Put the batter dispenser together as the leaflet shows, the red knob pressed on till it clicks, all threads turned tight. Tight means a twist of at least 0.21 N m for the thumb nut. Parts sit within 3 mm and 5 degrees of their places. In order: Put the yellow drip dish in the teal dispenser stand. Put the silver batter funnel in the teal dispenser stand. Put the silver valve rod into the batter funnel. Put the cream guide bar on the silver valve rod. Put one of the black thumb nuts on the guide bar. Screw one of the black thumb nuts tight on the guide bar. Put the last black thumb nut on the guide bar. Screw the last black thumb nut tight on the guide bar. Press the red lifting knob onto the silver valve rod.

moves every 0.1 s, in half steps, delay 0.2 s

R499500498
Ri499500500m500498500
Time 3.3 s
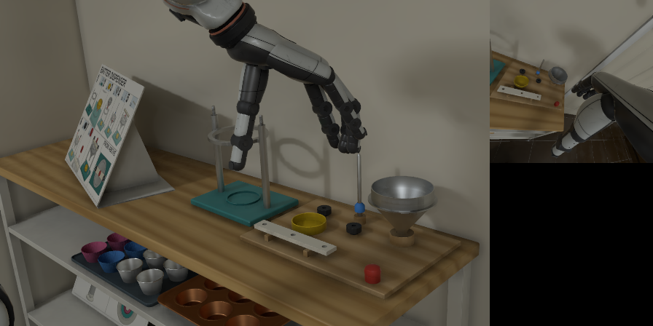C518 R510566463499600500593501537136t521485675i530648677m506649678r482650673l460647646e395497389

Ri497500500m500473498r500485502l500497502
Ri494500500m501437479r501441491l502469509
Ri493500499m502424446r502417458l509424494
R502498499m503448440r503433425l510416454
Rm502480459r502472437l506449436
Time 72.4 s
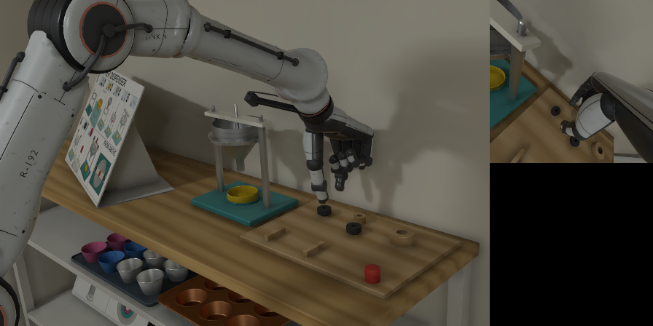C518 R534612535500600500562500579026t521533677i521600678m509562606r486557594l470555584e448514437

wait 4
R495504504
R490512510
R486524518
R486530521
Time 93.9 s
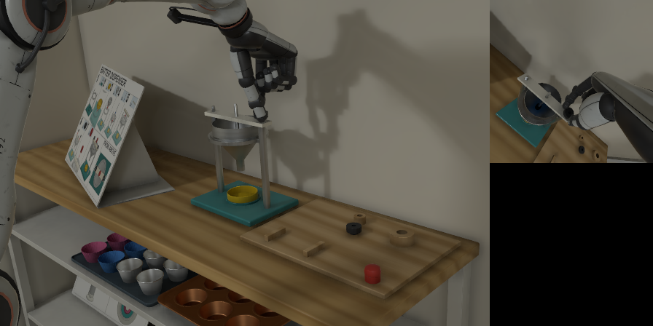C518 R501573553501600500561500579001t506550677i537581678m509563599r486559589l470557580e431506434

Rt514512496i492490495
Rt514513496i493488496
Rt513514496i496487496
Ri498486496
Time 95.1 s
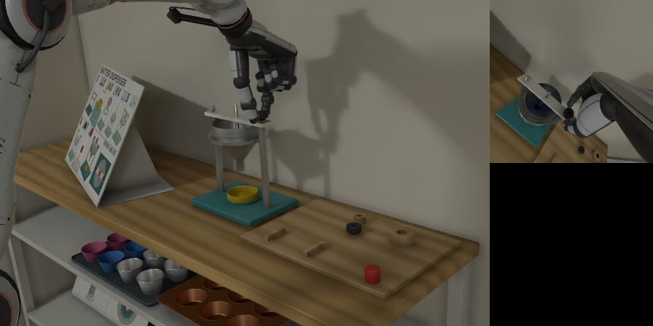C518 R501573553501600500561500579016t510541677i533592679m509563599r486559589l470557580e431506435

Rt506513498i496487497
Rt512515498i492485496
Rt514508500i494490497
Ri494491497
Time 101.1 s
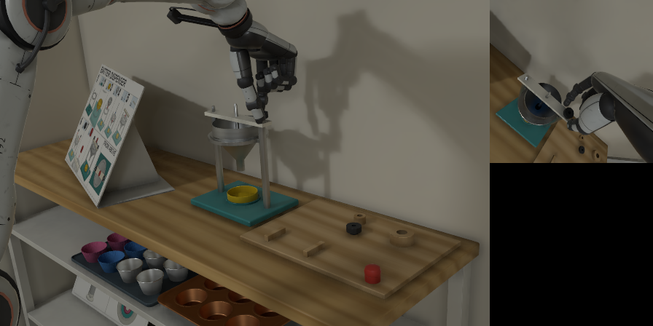C518 R501573553501600500561500579007t500546677i541586678m509563599r486559589l470557580e431506435

Rt514509500i494489497
Rt512507500i494491497
Rt513508499i494492496
Rt513509498i494491496
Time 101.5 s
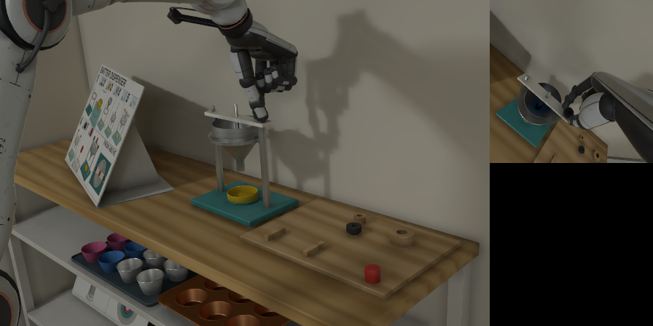C518 R501573553501600500561500579000t505552677i538580678m509563599r486559589l470557580e431506434

Rt514509496i493491495
Rt515510496i493490495
Rt515512496i493489495
Rt514513496i494488496
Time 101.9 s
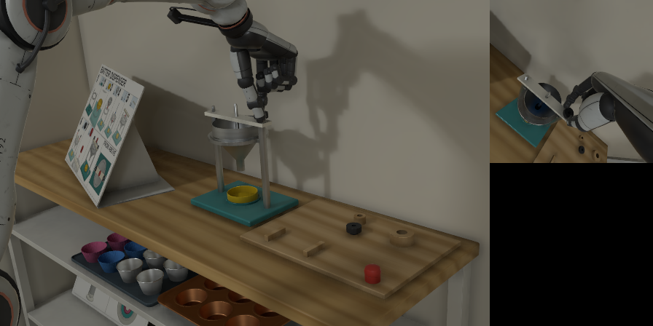C518 R501573553501600500561500579005t510548677i533585678m509563599r486559589l470557580e431506435

Ri495486496
Rt505498500i495502500
Rt503496500i498503500
Rt501494500i499505500
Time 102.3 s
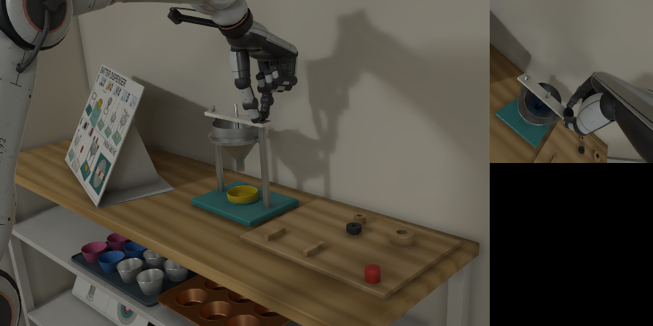C518 R501573553501600500561500579010t519544677i523589679m509563599r486559589l470557580e431506434

Rt497496500i502504500
Rt490499500i509501500
Rt484505500i515496500
Rt483509500i516491500
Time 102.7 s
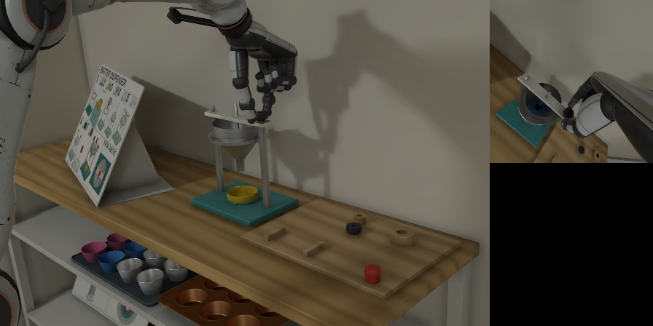C518 R501573553501600500561500579018t519539677i524594679m509563599r486559589l470557580e431506434

Rt490510499i510490499
Rt500512499i501489498
Rt509514499i494487497
Rt512514499i492486496
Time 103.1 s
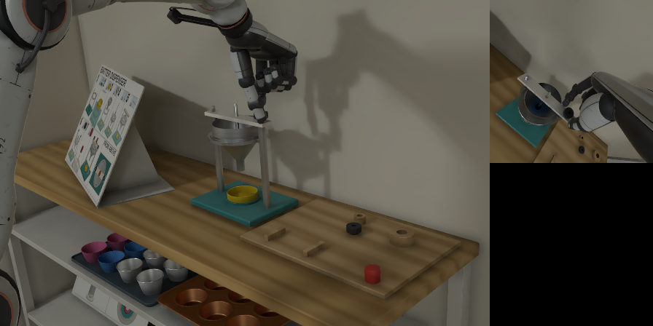C518 R501573553501600500561500579004t501548677i542584678m509563599r486559589l470557580e431506434

Rt513508500i494490497
Rt513508499i494491496
Rt514508498i494491496
Rt514509497i493490495
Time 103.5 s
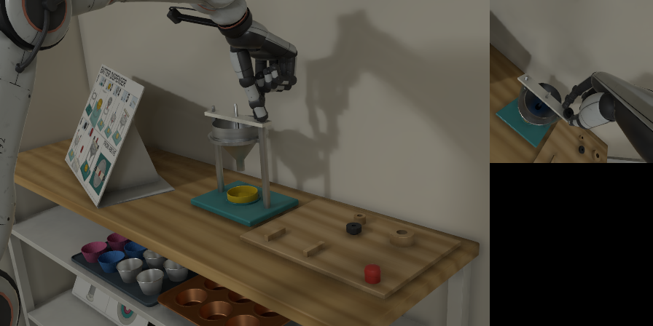C518 R501573553501600500561500579000t504552677i538581678m509563599r486559589l470557580e431506434

Rt515510496i493490495
Rt515512496i493489495
Rt514514496i493487496
Rt512515495i495486495
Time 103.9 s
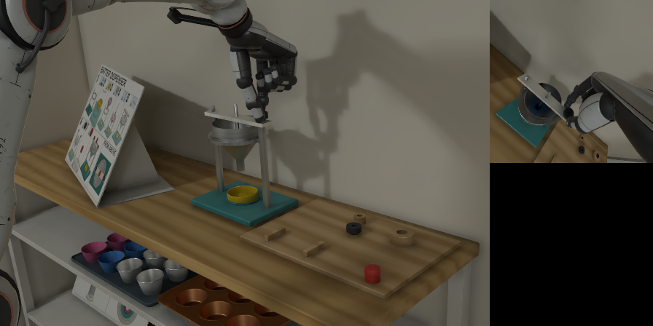C518 R501573553501600500561500579008t512546677i531586678m509563599r486559589l470557580e431506434

Rt509516495i497485495
Rt501497500i498502500
Rt499494500i499505500
Rt498494500i501505500
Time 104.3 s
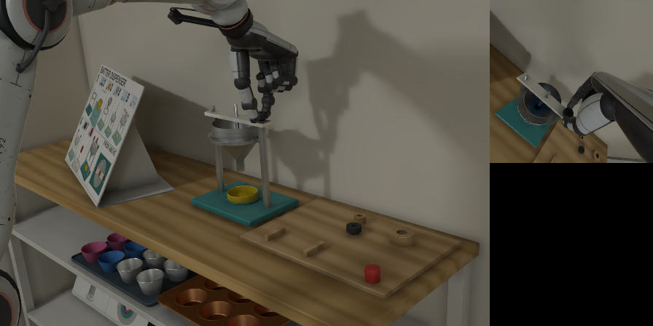C518 R501573553501600500561500579010t522545677i522589678m509563599r486559589l470557580e431506434

Rt493497500i506503500
R500498497t486503500i513498500
Rt482508500i516493500
Rt485510500i513491500
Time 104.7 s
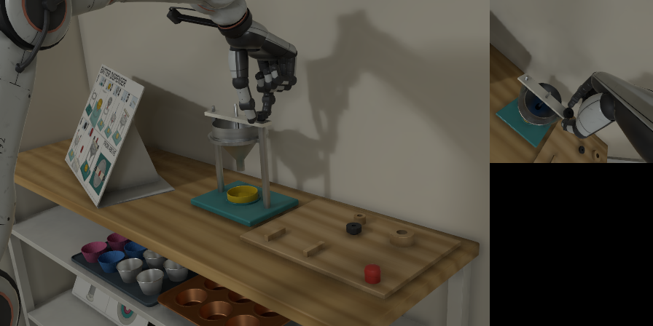C518 R501573553501600500561500579018t516539677i527594678m509563599r486559589l470557580e431506435

Rt496510499i505490499
Rt507513499i497488498
Rt512515498i492485496
Rt513508500i494490497
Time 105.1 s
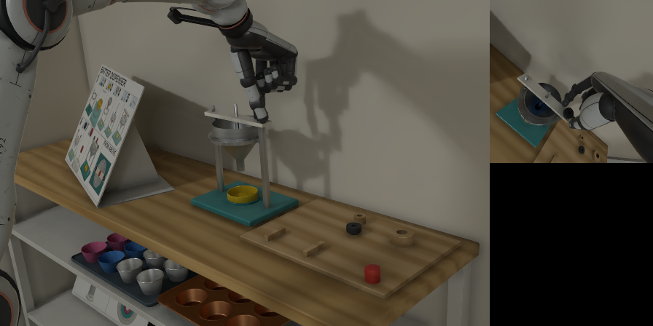C518 R501573553500600500561500579003t500549677i542584678m509563599r486559589l470557580e431506435

Ri495492497
Rt513507499i494492497
Rt514508498i493492496
Rt515509496i493491495
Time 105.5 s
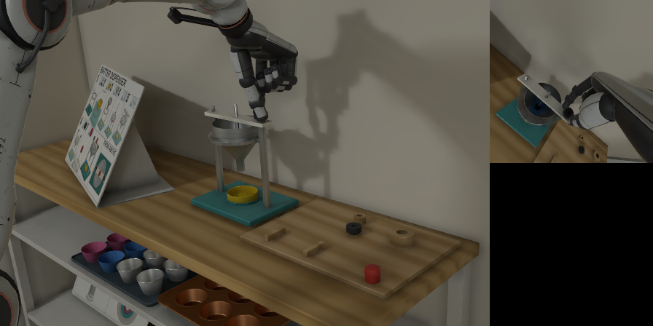C518 R501573553501600500561500579000t506551677i537581678m509563599r486559589l470557580e431506435

Rt515511496i493490495
Rt514512496i493489496
Rt514514496i494488496
Ri496486495
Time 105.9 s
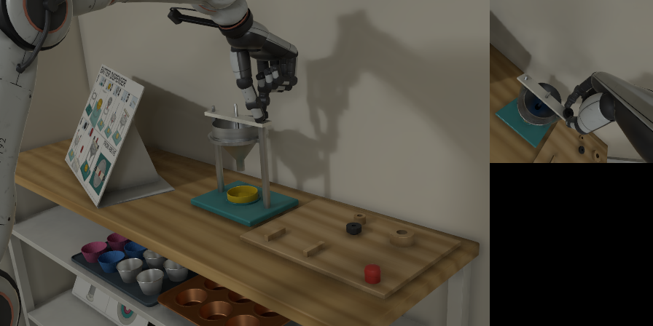C518 R501573553501600500561500579007t513546677i530586678m509563599r486559589l470557580e431506435

Rt504498500i496502500
Rt502496500i498504500
Rt501495500i500505500
Rt497496500i504504500
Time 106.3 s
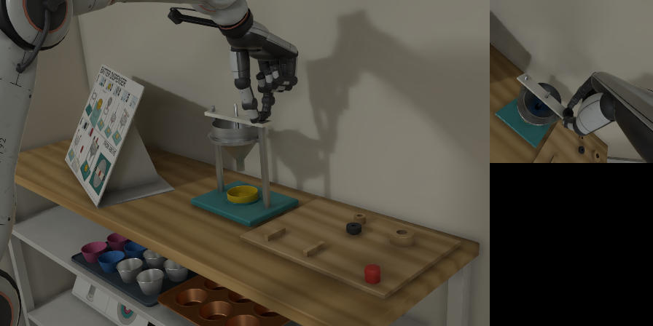C518 R501573553501600500561500579011t520543677i522589678m509563599r486559589l470557580e431506434

Rt489500500i510500500
Rt483506500i516495500
Rt483510500i515491500
Rt491510499i508491499
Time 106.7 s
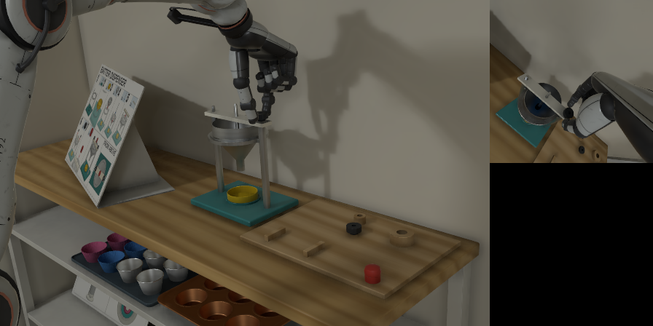C518 R501573553501600500561500579017t513539677i530593679m509563599r486559589l470557580e431506435

Rt502512499i499489498
Rt511514498i494486496
Rt513514498i493486496
Rt513508499i494490497
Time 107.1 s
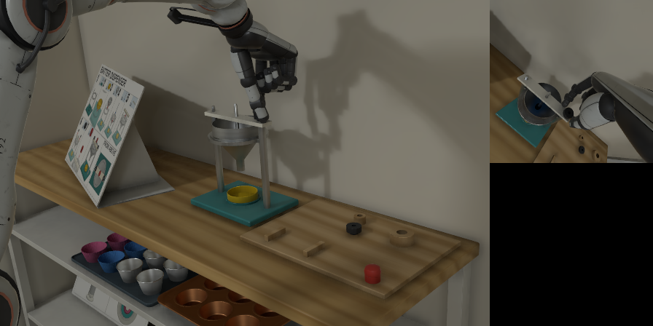C518 R501573553501600500561500579000t502552677i540581677m509563599r486559589l470557580e431506435

Rt514508499i494491497
Ri493491496
Rt515509498i493491496
Rt516510496i492490495
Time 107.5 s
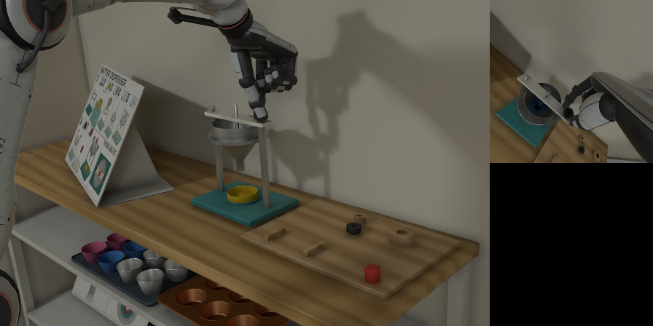C518 R501573553501600500561500579001t505550677i537582678m509563599r486559589l470557580e431506435

Rt516512496i492489495
Rt515514495i493487495
Rt512515495i496486495
Rt509516495i498486496
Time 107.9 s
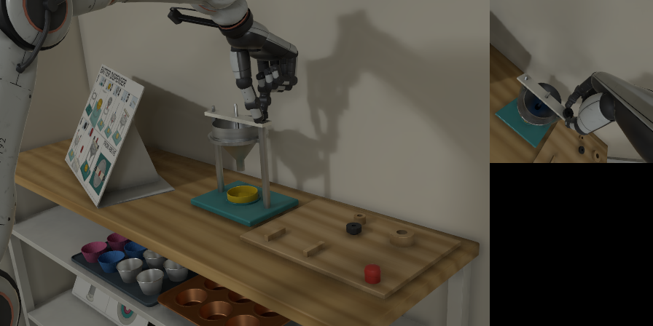C518 R502573553501600500561500579009t516545677i527588678m509563599r486559589l470557580e431506435

Rt500497500i498503500
Rt499494500i500506500
Rt497494500i502506500
Rt492498500i508502500
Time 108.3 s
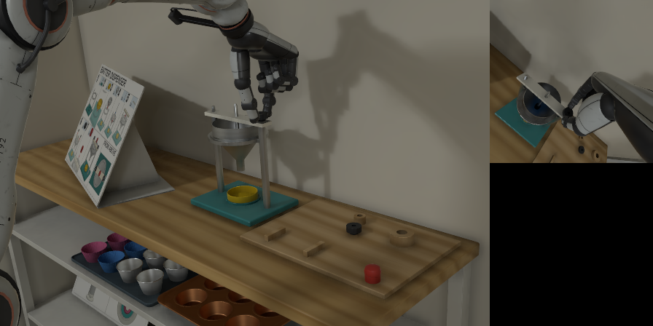C518 R501573553501600500561500579012t522543677i522590678m509563599r486559589l470557580e431506434

Rt485504500i514497500
Rt482509500i516492500
Rt487510500i511491500
Rt498511499i503490499
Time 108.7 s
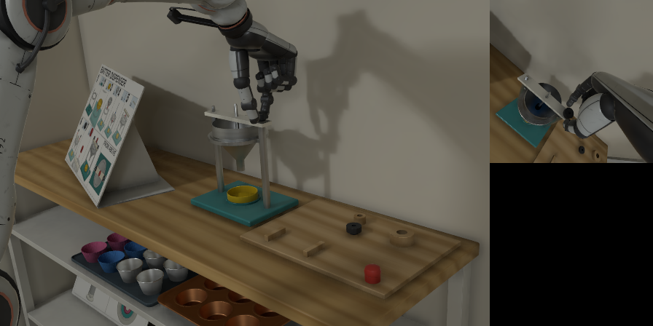C518 R501573553501600500561500579015t509541677i534591678m509563599r486559589l470557580e431506435

Rt508513499i495487497
Rt512514498i492485496
R498498497t513508500i494491498
Rt513507499i495492497
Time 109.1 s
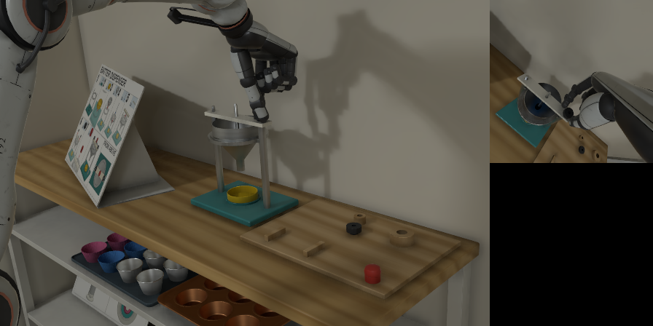C518 R501573553501600500561500579000t503553677i539579677m509563599r486559589l470557580e431506435

Rt513507499i494492496
Rt514508498i494491496
Rt515510497i493491495
Rt515511496i492490495
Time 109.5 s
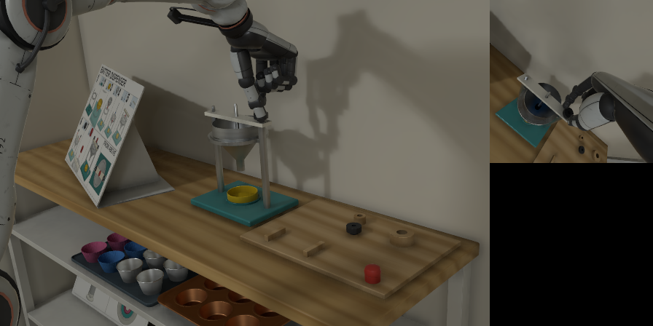C518 R501573553501600500561500579001t506550677i536582678m509563599r486559589l470557580e431506434

Rt515512496i493488495
Rt514514496i495487496
Ri497486496
Rt504498500i496502500
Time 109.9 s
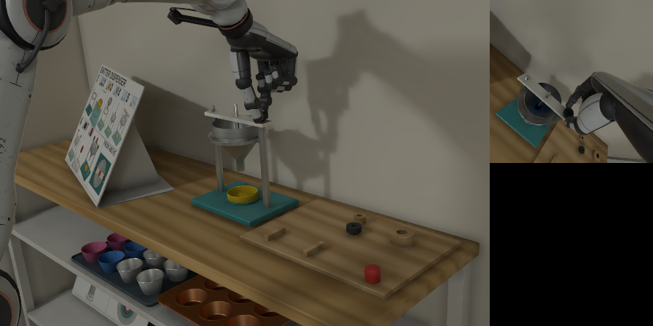C518 R501573553501600500561500579009t515545677i526588678m509563599r486559589l470557580e431506434

Rt502495500i498504500
Rt501494500i500505500
Rt496496500i505503500
Rt488501500i512499500
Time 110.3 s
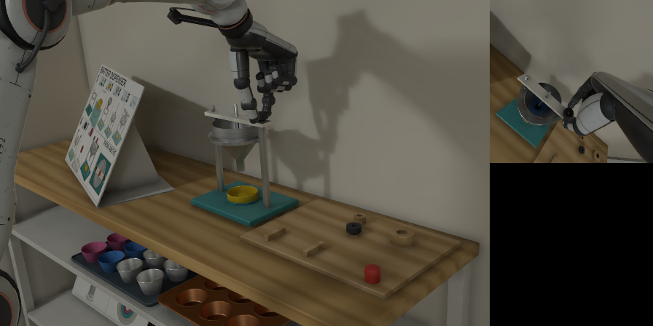C518 R501573553501600500561500579013t520542677i522591678m509563599r486559589l470557580e431506434

Rt482507500i516493500
Rt484510500i514491500
Rt493510499i506491499
Rt505513499i498489498
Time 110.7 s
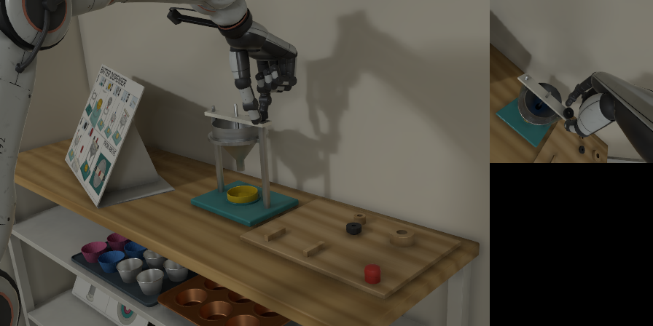C518 R501573553501600500561500579015t508541677i535591679m509563599r486559589l470557580e431506434

Rt512515498i493485496
Rt514509500i494489497
Rt513508499i494490497
Rt513508498i494491496
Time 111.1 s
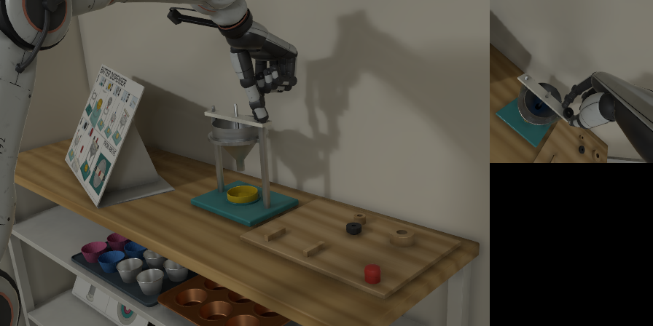C518 R501573553500600500561500579000t504552677i539580678m509563599r486559589l470557580e431506434

Rt514509498i493490496
Rt514510497i492490495
Rt515511496i492490495
Rt515513496i493488495
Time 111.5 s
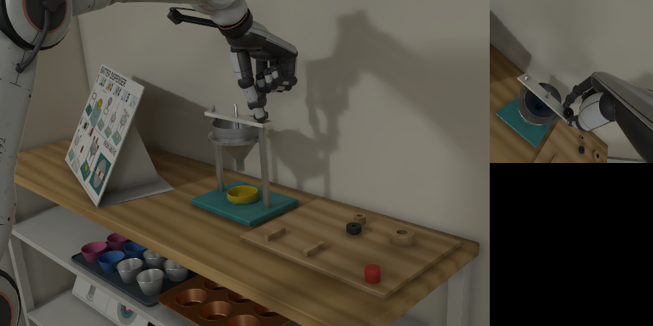C518 R501573553501600500561500579004t508548677i535584679m509563599r486559589l470557580e431506434

Rt513515495i494487495
Rt511515495i496486495
Rt503498500i496501500
Rt500496500i498503500
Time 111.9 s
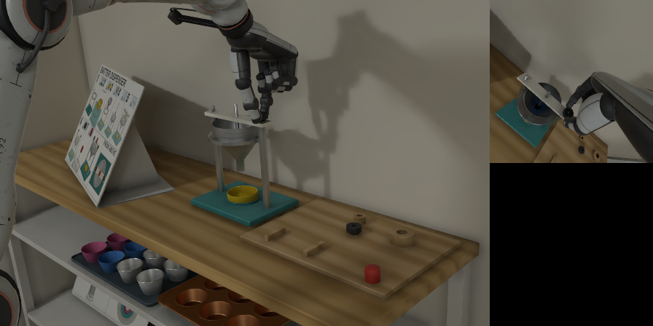C518 R501574553501600500561500579010t519545677i524588678m509563599r486559589l470557580e431506434

Rt499494500i499505500
Rt497496500i502504500
Rt491499500i509501500
Rt484505500i515496500
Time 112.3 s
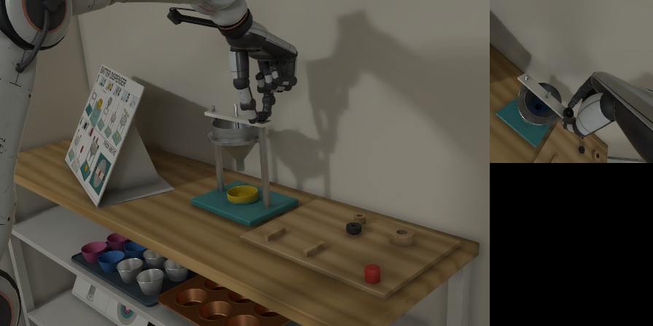C518 R501573553501600500561500579017t520540677i522592678m509563599r486559589l470557580e431506434

Rt483509500i517491500
Rt489510500i510491500
Rt500511499i501490498
Rt510514499i494486497
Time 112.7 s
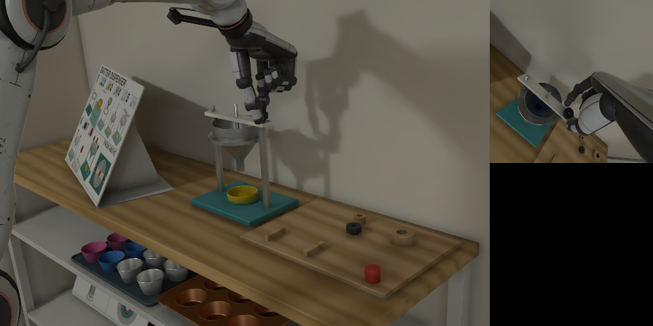C518 R501573553501600500561500579009t502545677i541587679m509563599r486559589l470557580e431506434

Rt512514498i492485496
Rt513508499i495491497
Ri495492496
Rt514508498i494492496
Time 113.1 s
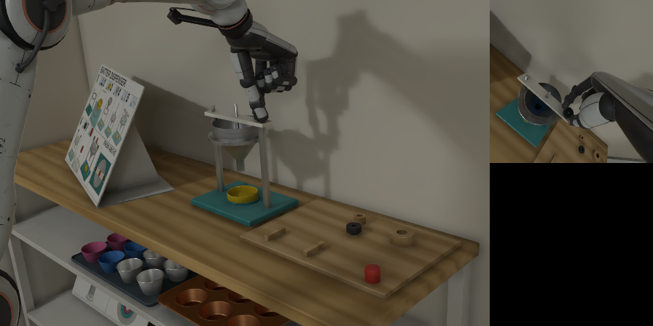C518 R501573553501600500561500579000t504553677i539579678m509563599r486559589l470557580e431506434

Rt514509498i493492496
Rt514510497i492491496
Rt515511496i493490495
Rt514512495i493488495
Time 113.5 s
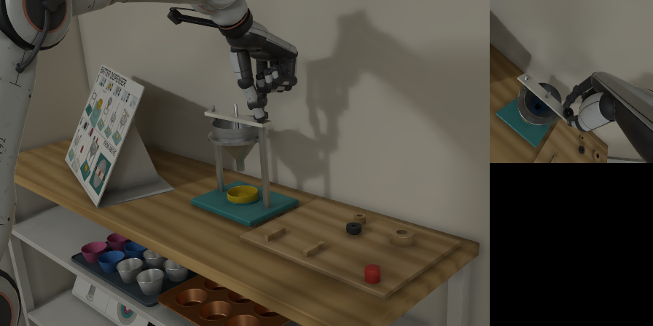C518 R501573553501600500561500579004t509548677i534584678m509563599r486559589l470557580e431506434

Rt513514495i494487495
Rt511515496
Rt503497500i497503500
R498496497t501494500i500505501
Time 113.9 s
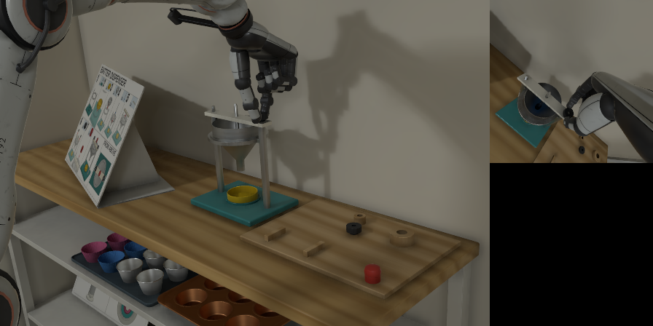C518 R501574553501600500561500579010t519544677i523588678m509563599r486559589l470557580e431506434

Rt499494500i501505500
Rt493497500i506502500
Rt486503500i513498500
Rt483508500i517493500
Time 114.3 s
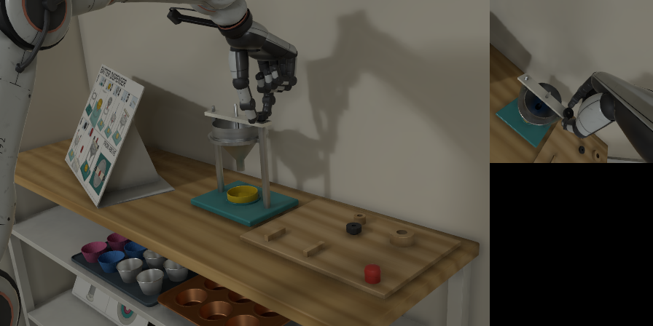C518 R501573553501600500561500579018t520539677i523593678m509563599r486559589l470557580e431506434

Rt486510500i514491500
Rt496511500i505490499
Rt506513499i496488497
Rt512515498i491485496
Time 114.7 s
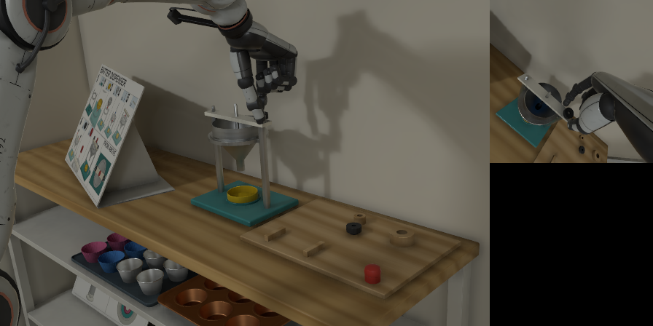C518 R501573553501600500561500579008t502545677i541587678m509563599r486559589l470557580e431506435

Rt513509499i493490497
Rt513508499i494491497
Rt514508499
Rt514509498i493491496
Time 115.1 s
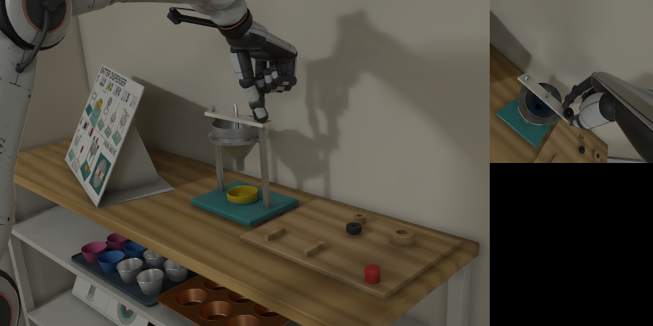C518 R501573553500600500561500579000t503552677i538580678m509563599r486559589l470557580e431506435

Rt515511497i493490495
Rt515512496i492490495
Rt514514495i493488495
Rt513515495i494487495
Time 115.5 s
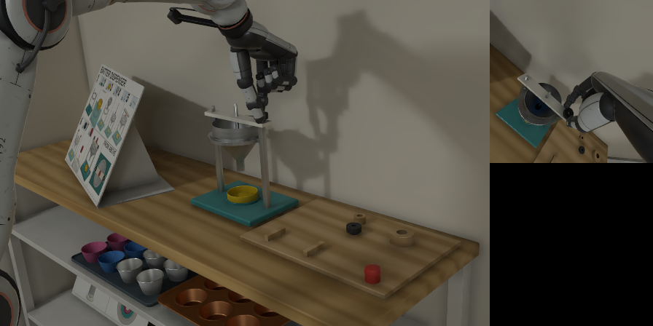C518 R501573553501600500561500579007t511546678i532586678m509563599r486559589l470557580e431506434

Ri496486495
Rt502498499i497502500
Rt500495499i499504500
Rt499494500i500506500
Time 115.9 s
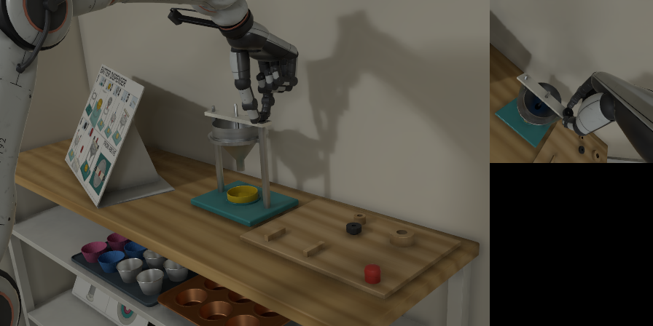C518 R501574553501600500561500579010t522545677i522588678m509563599r486559589l470557580e431506434

Rt496496500i504504500
Rt489500500i510500500
Rt483506500i516494500
Rt483510500i515491500
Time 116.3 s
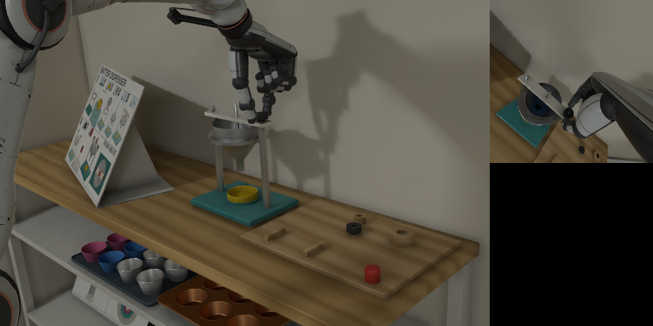C518 R501573553501600500561500579018t518539676i525594678m509563599r486559589l470557580e431506435

Rt491510500i508491500
Rt502512500i499489499
Rt510514499i493486497
Rt512514498i492486495
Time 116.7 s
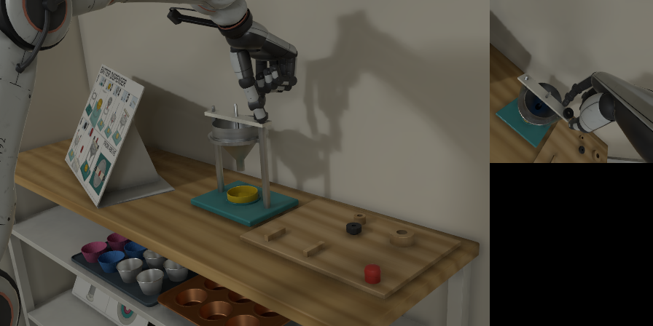C518 R501573553501600500561500579003t500549677i542584678m509563599r486559589l470557580e431506435

Rt513508500i495491497
Rt513507499i495492496
Rt514507498i494492496
Rt515509497i493491495
